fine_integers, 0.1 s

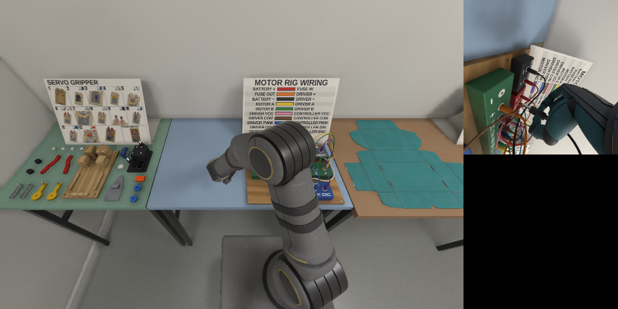R 454 37 118, 3 -90 -43, 100 1 5, 2, tips 15 27 91, 16 46 92, 6 38 52. Base. Head 0 52. Camera 15 159 701, 62 0 -79, 0 -100 0
45430,3709,11835,15295,15009,-9191,211,1505,2703,9056,1562,4556,9180,575,3791,5223,0,0,0,-7,9068

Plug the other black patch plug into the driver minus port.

45486,3668,10047,15081,14886,-9431,0,1620,3565,8704,1773,3657,8609,572,3794,5215,5,-1,0,-10,9068
